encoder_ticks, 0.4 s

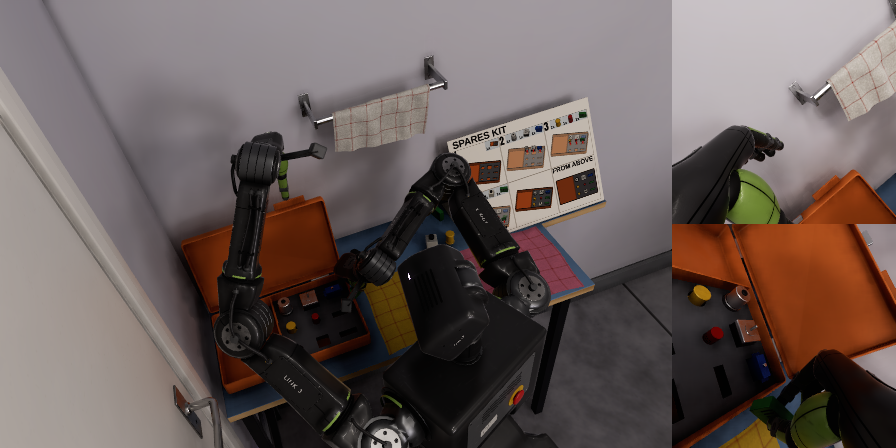R joints 115 21 -92 126 73 -101 89, 392 -52 100, 11 -27 -96, 99 14 7, 4, tips 16 32 124, 16 57 126, 7 45 62, -10 43 56, -22 42 51. L joints 125 13 -51 63 80 -93 22, 481 15 470, 28 -20 -94, -77 54 -34, 96, tips 15 12 123, 21 -106 124, 4 -106 125, -13 -107 122, -28 -104 102. Torso joints 231. Base. Camera -311 444 1152, 60 -40 -69, -67 -73 -15
3354,2291,1001,3483,2877,904,3056,4,16,32,124,16,57,126,7,45,62,-10,43,56,-22,42,51,3473,2201,1468,2766,2960,990,2298,96,15,12,123,21,-106,124,4,-106,125,-13,-107,122,-28,-104,102,231,0,0,2048

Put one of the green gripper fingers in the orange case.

3429,2171,914,3366,2978,901,3208,0,17,43,121,18,46,123,6,45,63,-10,43,56,-22,42,51,3474,2200,1468,2764,2960,990,2297,96,15,12,123,21,-106,124,4,-106,125,-13,-107,122,-28,-104,102,230,0,0,2048
